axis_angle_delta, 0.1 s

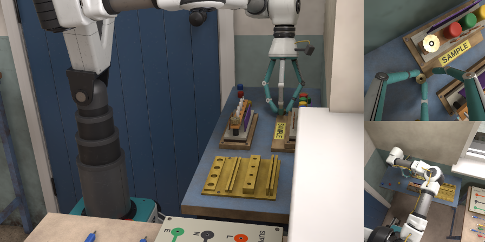R 596 -12 26, 0 -27 -96, -87 -48 13, 30, tips 0 -18 200, 23 14 199, -16 9 200. Base. Camera 668 -1287 569, -25 88 -41, 97 25 -7

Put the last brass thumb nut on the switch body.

position: -2.5 -0.6 3.1; rotation: 0.01 0.01 -1.00 7.0; gripper: 1.5; thumb: 0.0 0.4 -0.1; index: 0.0 0.0 0.0; middle: 0.4 -0.5 -0.1
base: 0.0 0.0 0.0
